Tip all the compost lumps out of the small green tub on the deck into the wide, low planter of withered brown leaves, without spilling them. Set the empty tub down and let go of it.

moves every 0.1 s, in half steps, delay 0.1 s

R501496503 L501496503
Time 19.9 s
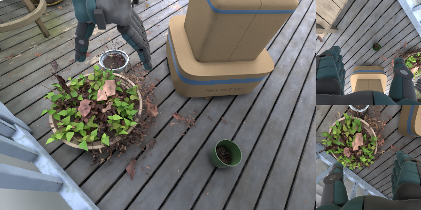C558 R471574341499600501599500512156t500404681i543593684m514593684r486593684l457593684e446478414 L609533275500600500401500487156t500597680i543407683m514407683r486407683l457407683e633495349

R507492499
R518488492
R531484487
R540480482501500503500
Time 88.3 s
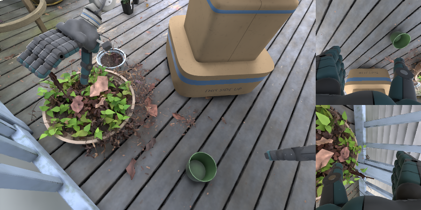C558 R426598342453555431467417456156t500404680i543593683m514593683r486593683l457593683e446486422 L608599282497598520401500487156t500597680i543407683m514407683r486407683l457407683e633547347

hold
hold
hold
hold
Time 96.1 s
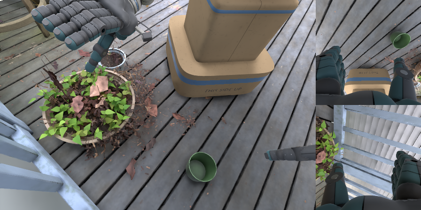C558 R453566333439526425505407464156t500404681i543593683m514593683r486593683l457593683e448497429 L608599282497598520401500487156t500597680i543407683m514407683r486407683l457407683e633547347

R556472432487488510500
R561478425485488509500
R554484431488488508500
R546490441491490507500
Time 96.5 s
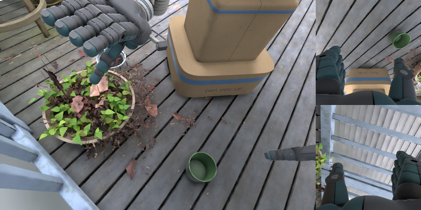C558 R465561318444514418514405473156t500404681i543593683m514593683r486593683l457593683e457523436 L608599282497598520401500487156t500597680i543407683m514407683r486407683l457407683e633547347

R534494458492492503500
R521496476496494500500
R508498490
R503498497
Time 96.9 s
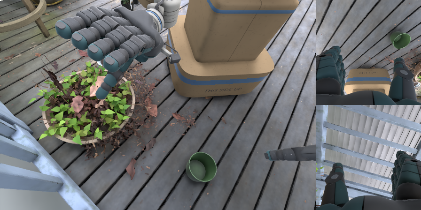C558 R472560308448508415519404479156t500404681i543593683m514593683r486593683l457593683e467539435 L608599282497598520401500487156t500597680i543407683m514407683r486407683l457407683e633547347

hold
hold
hold
hold
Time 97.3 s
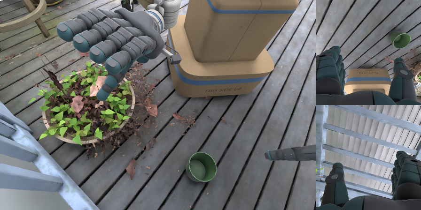C558 R473560307448508415519404479156t500404681i543593683m514593683r486593683l457593683e467539435 L608599282497598520401500487156t500597680i543407683m514407683r486407683l457407683e633547347

hold
R498498504
hold
R501496503499500502500
hold
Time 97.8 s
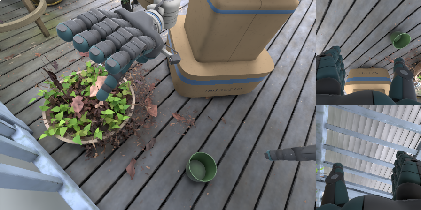C558 R472560308449508415519404479156t500404681i543593683m514593683r486593683l457593683e467539435 L608599282497598520401500487156t500597680i543407683m514407683r486407683l457407683e633547347

hold
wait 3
R499496502
hold
hold
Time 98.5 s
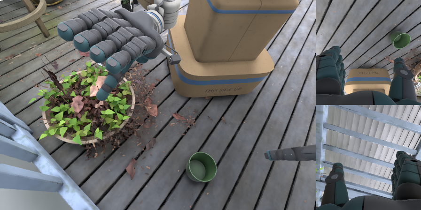C558 R472560308448508415519404479156t500404681i543593683m514593683r486593683l457593683e467539435 L608599282497598520401500487156t500597680i543407683m514407683r486407683l457407683e633547347

hold
hold
hold
hold
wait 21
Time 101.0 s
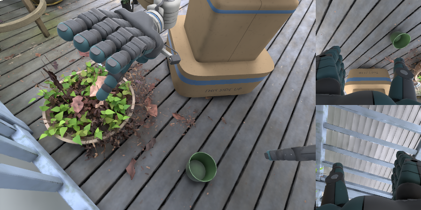C558 R472560308448508415519404479156t500404681i543593683m514593683r486593683l457593683e467539435 L608599282497598520401500487156t500597680i543407683m514407683r486407683l457407683e633547347

hold
hold
hold
hold
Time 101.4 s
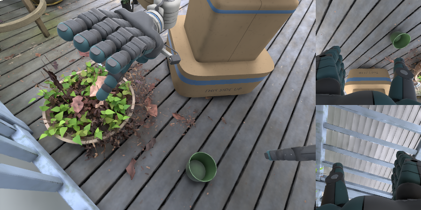C558 R472560308448508415519404479156t500404681i543593683m514593683r486593683l457593683e467539435 L608599282497598520401500487156t500597680i543407683m514407683r486407683l457407683e633547347

hold
hold
hold
hold
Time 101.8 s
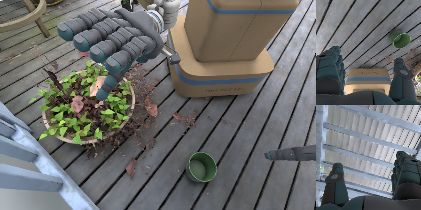C558 R472560308448508415519404479156t500404681i543593683m514593683r486593683l457593683e467539435 L608599282497598520401500487156t500597680i543407683m514407683r486407683l457407683e633547347

hold
hold
hold
hold
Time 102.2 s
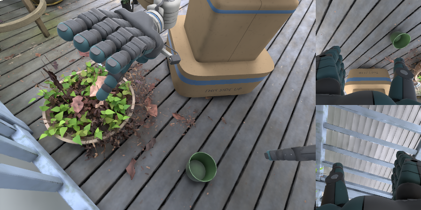C558 R472560308448508415519404479156t500404681i543593683m514593683r486593683l457593683e467539435 L608599282497598520401500487156t500597680i543407683m514407683r486407683l457407683e633547347

done
